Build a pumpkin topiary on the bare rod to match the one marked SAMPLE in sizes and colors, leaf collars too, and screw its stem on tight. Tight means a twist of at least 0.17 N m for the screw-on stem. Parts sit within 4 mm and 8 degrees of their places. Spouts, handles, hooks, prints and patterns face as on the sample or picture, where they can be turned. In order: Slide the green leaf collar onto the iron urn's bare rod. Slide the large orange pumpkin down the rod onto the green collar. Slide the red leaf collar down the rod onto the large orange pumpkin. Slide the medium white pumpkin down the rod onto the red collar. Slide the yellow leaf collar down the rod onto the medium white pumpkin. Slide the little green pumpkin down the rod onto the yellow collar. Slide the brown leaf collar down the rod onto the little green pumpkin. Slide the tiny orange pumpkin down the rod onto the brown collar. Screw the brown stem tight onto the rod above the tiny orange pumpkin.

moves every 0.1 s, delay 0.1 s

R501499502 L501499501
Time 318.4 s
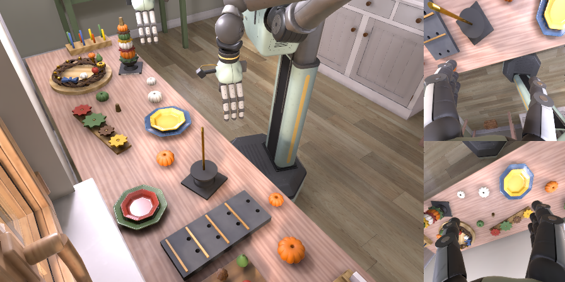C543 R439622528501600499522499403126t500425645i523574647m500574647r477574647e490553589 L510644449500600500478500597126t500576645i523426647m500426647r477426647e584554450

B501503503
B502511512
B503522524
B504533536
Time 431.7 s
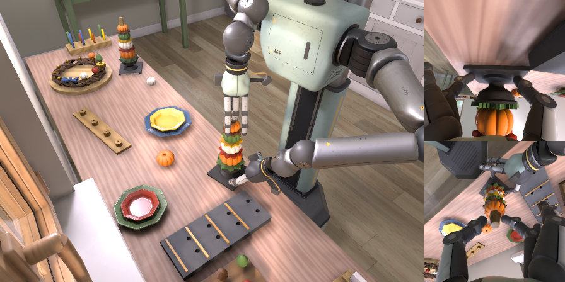C543 R515643430500600500513500401026t500477644i523586641m500521646r477586641e493552502 L522703423455576548427499432071t500545645i523398629m500456647r477397629e622619372

R499500500500446500500i500511492r500512491e513488503
R499500500500446500500r500506495
R499500501501446500500i500508493
R499500501501446499500i500508493e515490502
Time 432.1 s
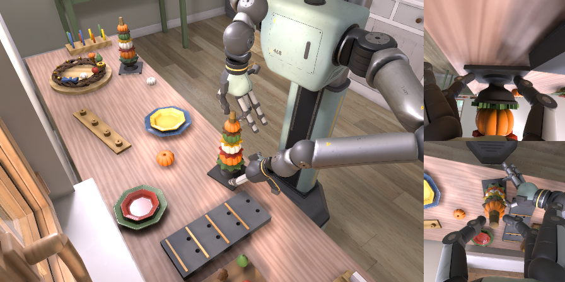C543 R515643430500600500580500440030t500475645i523596635m500523646r477598633e498547504 L522703423455576548427500432071t500546645i523398629m500457647r477397629e622619372

R499500500501446499500r500504496 Lm500500501
R498500500500446500500i500504496r500503497
R499500501500446500500r500503497e516491502
R499500501501446500500r500504496 Lm500500501
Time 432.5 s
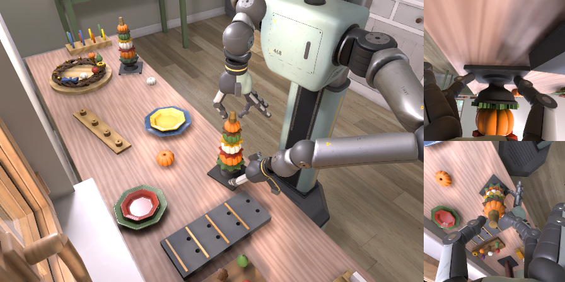C543 R514643430500600500599500517030t500475645i523601631m500523646r477600632e504543505 L522703423455576548427499432072t500546645i523398629m500456646r477397629e622619372

R499500501501447500500i500502498
R499500501501447499500e505498500
R499500501500446499500e499501499
R499500500500446500500e497502499
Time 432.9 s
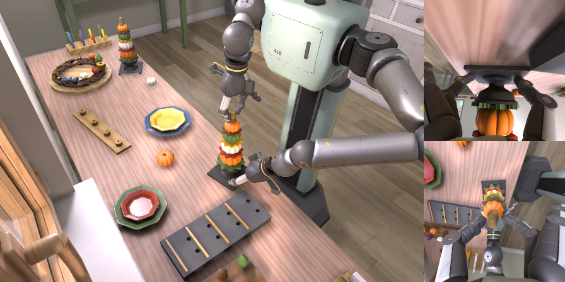C543 R515643430500600501556499583030t500475645i523599632m500523646r477600632e510540506 L522703423455576548427499432072t500546645i523398629m500456646r477397629e622619372

R499500500500446500500e498502498 Lm500499501
R499500500501446500500
R499500501501446500500e503500499
R500500501501446500500e497502499 Lm500500502
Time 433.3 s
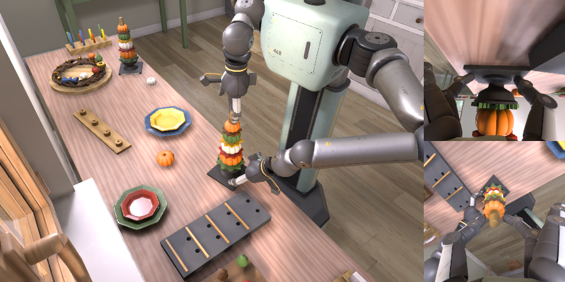C543 R514643430500600500478499598030t500475645i523599632m500523646r477600632e510540506 L522703423455576548427499432072t500546645i523398629m500456646r477397629e622619372

R499500501500446499500e497501499
R499501501500446500500e500500499 Lm500499502
R499501501501446500500e500501499
R499500501501446500500e502501499
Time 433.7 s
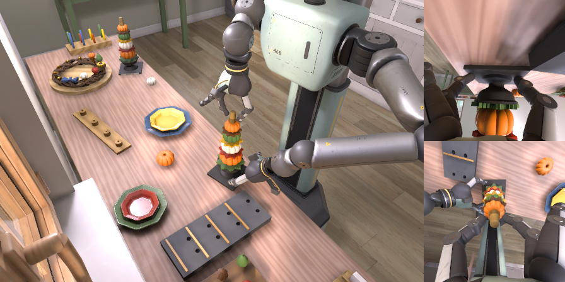C543 R514644430500600500415500552030t500475645i523599632m500523646r477600632e509540506 L522703423456576548426500432072t500546645i523398629m500456647r477397629e622619372

R499500501501446500500e502500500
R499500501501446500500e500500499
R499500501501446499500
R499500500500446499500
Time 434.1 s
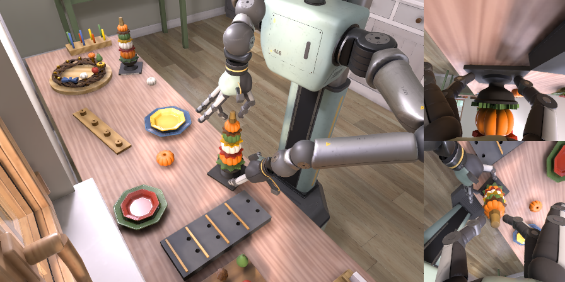C543 R514644430500600500403500475030t500475645i523599632m500523646r477600632e509540506 L522703423456576548426500432072t500546645i523398629m500456647r477397629e622619372

R499500501500461500500 Lt500505500
R500500501500484500500
hold
R499500501500500500500 Lt500504500
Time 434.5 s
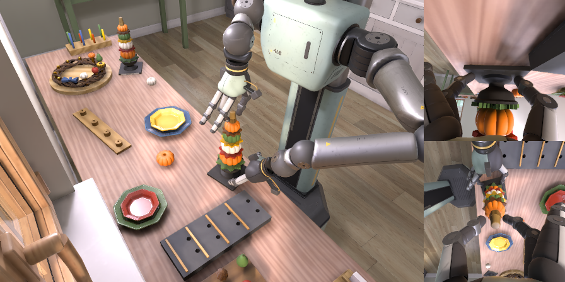C543 R515644430500600500424500435030t500475645i523599632m500523646r477600632e513538506 L522703423456576548426500432072t500546645i523398629m500456647r477397629e622619372

hold
R499500501
hold
R499500500 Lt500504501
R498501500 Lm500498501
R498501500
Lt500504501
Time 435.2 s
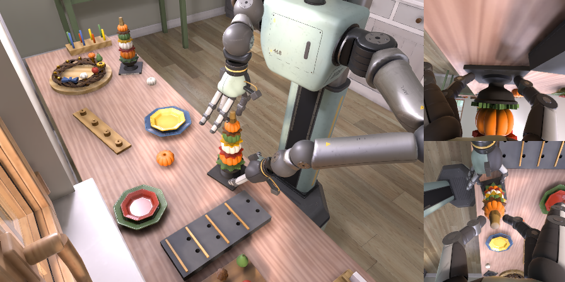C543 R514644430500600500424500435030t500475645i523599632m500523646r477600632e513539506 L522703423456576548426500432072t500546645i523398629m500456647r477397629e622619372

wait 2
Rt500503500m500498500r500503497 Lt500504500
R499501501t500506500m500495500 Lm500499501
R499502500
R499502500t500506500m500495500r500503497
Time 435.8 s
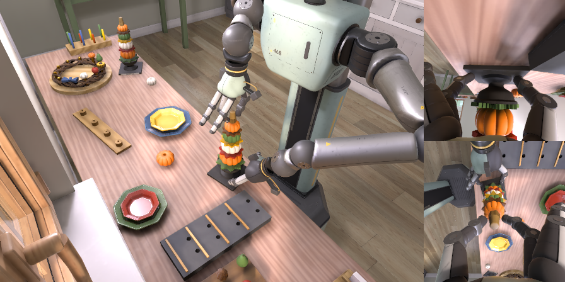C543 R514644430500600500424500435024t500478645i523599632m500520646r477599632e513539506 L522703423455576548427499432072t500545645i523398629m500456646r477397629e622619372

Rt500505500m500495500
R499499501500504500500t500503499m500497499
R499499501500523500500t500508497i500501499m500489496r500501499
R499499500499543500500t500513494i500498502m500481491r500498501 Lm500499502
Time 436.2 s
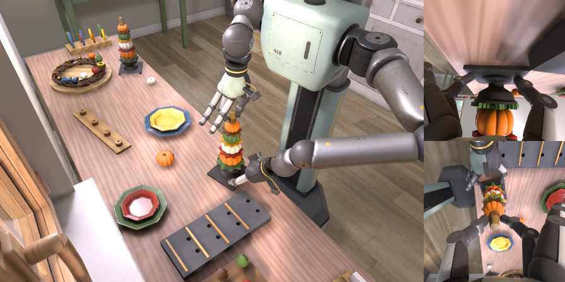C543 R514644430499600500420500440019t500481646i523599632m500518647r477599632e513539505 L522703423455576548426499432072t500546645i523398629m500456646r477397629e622619372

R500499500499553500500t500515493i500495504m500479490r500495504
R500499501499555500500t500515494i500494505m500479491r500495504
R500499500499555500500i500494504r500496503
R500499500499555500500i500495504r500497502 Lt500503501
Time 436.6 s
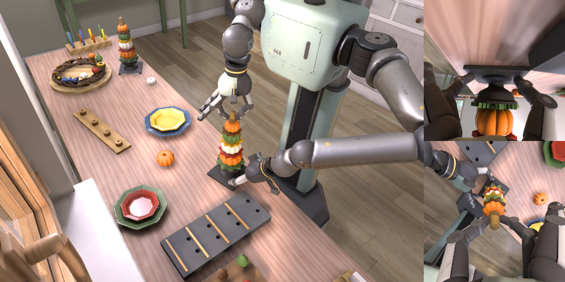C543 R514645430500600500401500514015t500483644i523594636m500516646r477592638e506542505 L522703423456576548426500432072t500545645i523398629m500456647r477397629e622619372

R500499501499555500500
R499499501499555500500
R499499500499555500500r500498501
R500499500500555500500 Lm500500501
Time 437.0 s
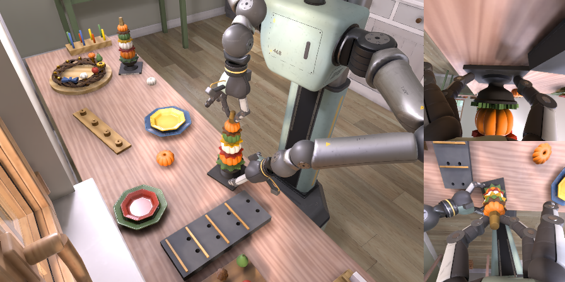C543 R514645430500600500443500582015t500483644i523589640m500516646r477589640e499547503 L522703423456576548426500432072t500545645i523398629m500455647r477397629e622619372

R500499501500555500500i500499500r500497502
R500499501499555500500r500497502
R500499501499555500500i500498501r500497502e492510496
R500499501499555500500i500495503r500499500 Lt500504500
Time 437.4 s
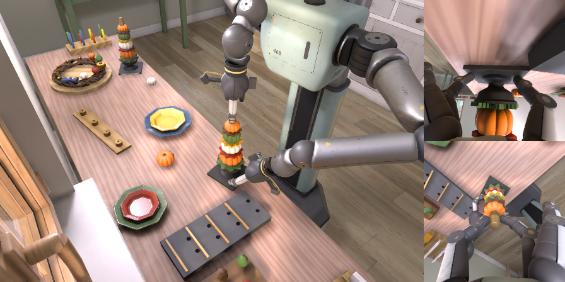C543 R514645430500600500522500598015t500483645i523588640m500516646r477586642e493552501 L522703423455576548427499432072t500545645i523398629m500455647r477397629e622619372

R500499500499554501500e494508496
R500499500499555500500e498503497
R500499500499555500500i500497501r500497501e499502498
R499499501499555500500m500479491r500495502e501500499
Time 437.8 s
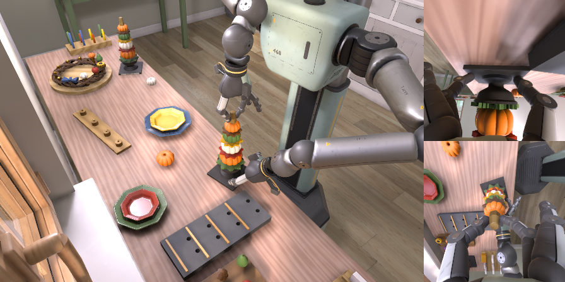C543 R514645430500600500586500550015t500483645i523584643m500516646r477585642e490555500 L522703423456576548426499432072t500545645i523398629m500456646r477397629e622619372

R499499500499555500500e503498500
R500499500499555500500i500497501r500495502e501500500 Lm500500502
R500499500499555500500i500496502e501500499
R499499500499555500500e500501499
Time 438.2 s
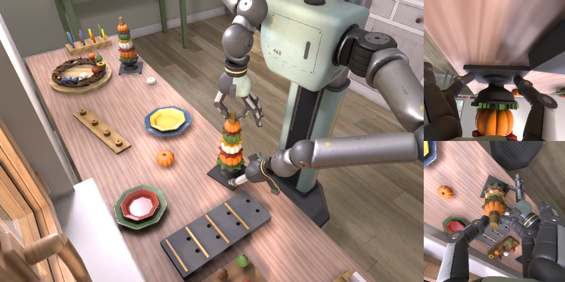C543 R514645430500600500596500471015t500482645i523581644m500515646r477579644e490555501 L522703423456576548426500432072t500546645i523398629m500456646r477397629e622619372

R499499501499555500500e500500499
R499499501499555500500e500501499
R499499501499555500500e502499500
R499499500499555500500e500501498
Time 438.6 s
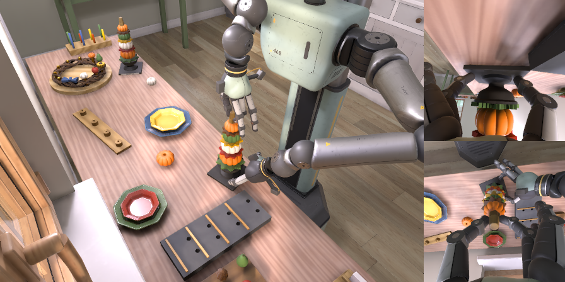C543 R514645430500600500544500410015t500483645i523578645m500515646r477578645e490556500 L522703423456576548426500432072t500546645i523398629m500456647r477397629e622619372

R500499500499555500500e500502498 Lm500500501
R500499501499551500500e500501499 Lt500503501
R500499501500532500500
R500499500500511500500
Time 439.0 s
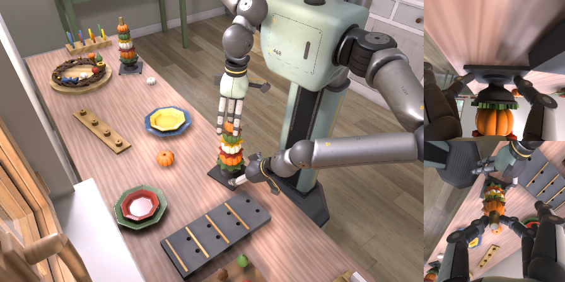C543 R514645430500600500469500405015t500483645i523578645m500515646r477578645e490556500 L522703423456576548426500432072t500545645i523398629m500456647r477397629e622619372

Rt500513495m500483493
Rt500514494m500481492
Rt500511496m500485494
Rt500504499m500494498
R500498501t500499500m500501500
Lm500501501
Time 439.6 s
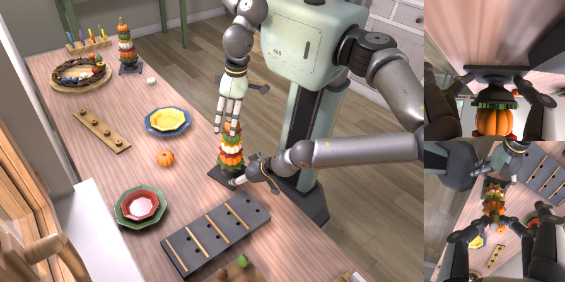C543 R514645430500600500465500406016t500482645i523578645m500516646r477578645e490556500 L522703423455576548427499432072t500545645i523398629m500456647r477397629e622619372

R500498500500496500500t500499500
R500498500500477500500m500500499
R499499501501457499500t500497500m500503500e509490503
R499500501501447499500t500495499i500508496m500505500r500508496
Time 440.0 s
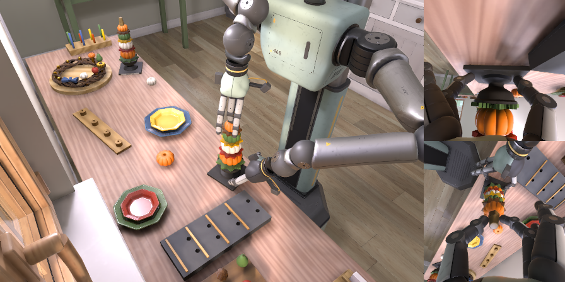C543 R515644430500600500479500402019t500480645i523578645m500517646r477578645e491555500 L522703423455576548427499432072t500545645i523398629m500456646r477397629e622619372

R499501501501445500500t500494499i500514492r500516491
R499501501501445500500t500497500i500516491r500517491e512489503
R499500501501445500500i500513491m500502500r500513492 Lt500503500
R499500501500445500500i500512491r500510492e514488504
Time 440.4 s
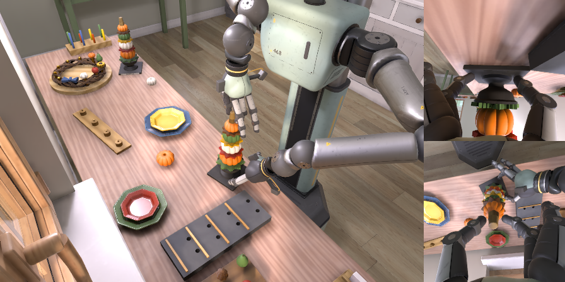C543 R515644430500600500556500417028t500475645i523590639m500521646r477591638e495550502 L522703423455576548427499432072t500545645i523398629m500456646r477397629e622619372

R499500501500445499500i500505496r500507494
R499500501501445499500i500508493
R499500500501445500500i500504496e517489502 Lt500503500m500501502
R499500500501445500500i500504497
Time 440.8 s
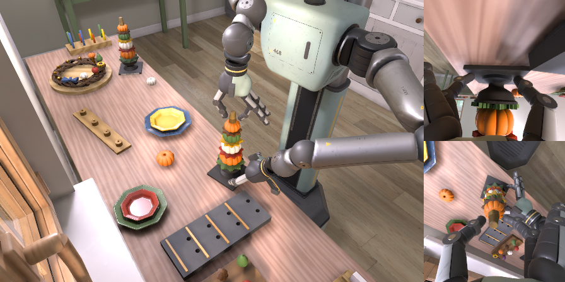C543 R514644430500600500599500485030t500475645i523599632m500523646r477601630e501546504 L522703423455576548426499432072t500546645i523398629m500456646r477397629e622619372

R500500501500445500500i500503497r500501499
R500500501500445499500e516492502
R498500501501445500500i500502498e511495501
R499500501501445500500e503499499
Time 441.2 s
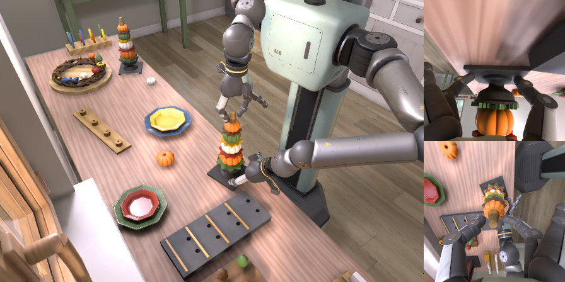C543 R515644430500600500578500563030t500475645i523602630m500523646r477602629e508541505 L522703423456576548426500432072t500546645i523398629m500456647r477397629e622619372

R499500501501445499500
R499500501500444500500e502499500
R500500501500445500500e499501499
R499499501501445500500e499501499
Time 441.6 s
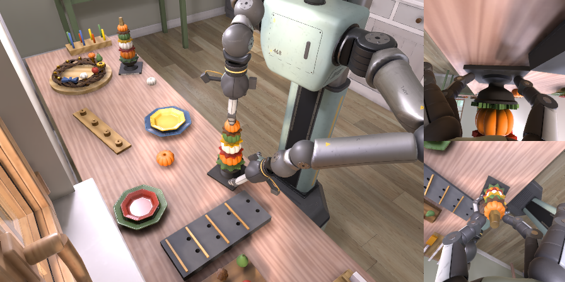C543 R514644430500600500507500600030t500475645i523603629m500523646r477603629e510540505 L522703423456576548426500432072t500546645i523398629m500456647r477397629e622619372

R499500500501445500500e501501499 Lt500502501
R500500500501445499500e500501499
R499500501501444499500e499501499
R499500501500444500500e499500500
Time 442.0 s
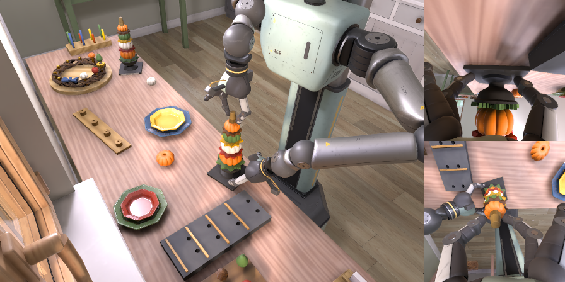C543 R515644430500600500431500573030t500475645i523603629m500523646r477603629e510541505 L522703423456576548426500432072t500546645i523398629m500456647r477397629e622619372

R499500501500445500500e500500500 Lm500501501
R499499501501445500500e499501499
R499500501501445500500
R499500501500445500500
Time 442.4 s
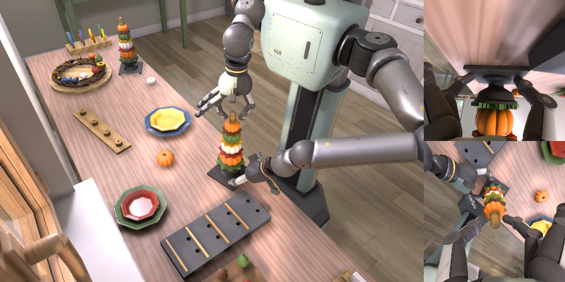C543 R514644430500600500400500499030t500475645i523603629m500523646r477603629e509541505 L522703423456576548426500432072t500545645i523398629m500456647r477397629e622619372

R500500501500448500500
R500500501501467500500
hold
R498500500500499499500
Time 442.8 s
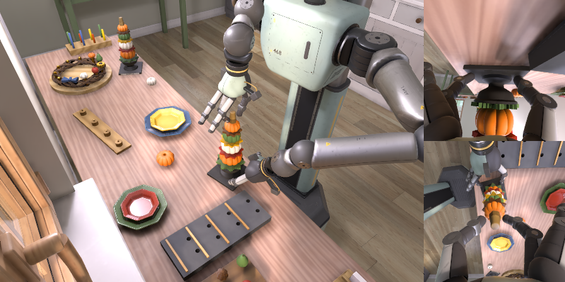C543 R515644430499600500424499435030t500475645i523603629m500523646r477603629e514538505 L522703423456576548426499432072t500545645i523398629m500456646r477397629e622619372

hold
Rt500502500m500499501
Rt500506500m500496501
R499501501
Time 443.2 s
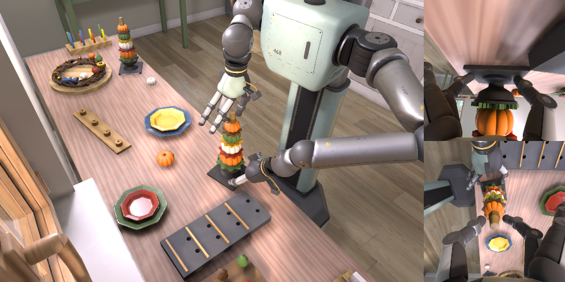C543 R514644430500600500425500434029t500476645i523603629m500523646r477603629e514538505 L522703423455576548426499432072t500545645i523398629m500456646r477397629e622619372

Rt500506500m500494500
R498501501t500505500m500494500
Rt500504499i500499501m500493498r500499501
R498501501500504500500t500509496i500494505m500486494r500495504
